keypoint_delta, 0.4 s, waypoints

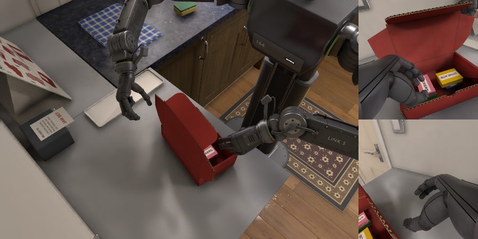R -94 688 516, 59 71 -38, -54 0 -84, 50, tips 13 8 105, 20 70 105, 5 71 106, -8 34 55, -18 33 50. L 158 738 447, -38 83 40, 81 8 59, 16, tips 13 -25 103, 20 -54 104, 5 -54 105, -8 -34 55, -18 -33 50. Base. Camera 841, 2 82 57, 100 -2 0

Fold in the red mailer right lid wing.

R499500501499500496503500503t500500500i500500500m500499500r500500499l500500500 L434507626523522465511517463t500503502i500497501m500497501r500500501l500500500
